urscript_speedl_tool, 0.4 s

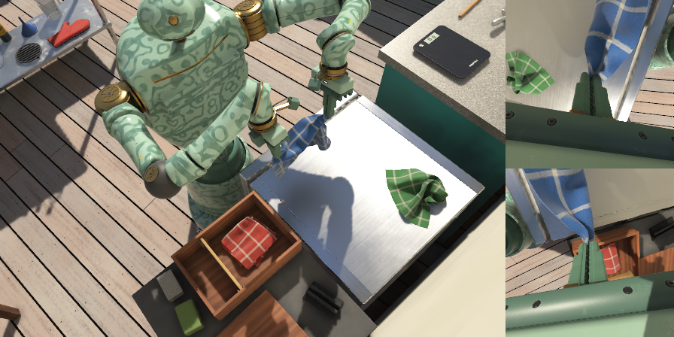R -31 899 541, 18 98 -11, 62 -20 -76, 2. L 120 897 662, -4 96 -28, -62 19 76, 3. Base. Camera 1177, -9 87 48, 99 10 0

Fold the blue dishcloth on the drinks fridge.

speedl(in_tool([-0.019, 0.117, 0.039, 0.00, 0.00, 0.00]), a=5) # right
rq_move(255) # right
speedl(in_tool([-0.006, -0.116, 0.042, 0.00, 0.00, 0.02]), a=5) # left
rq_move(255) # left
set_base([0.000, 0.000, 0.000])
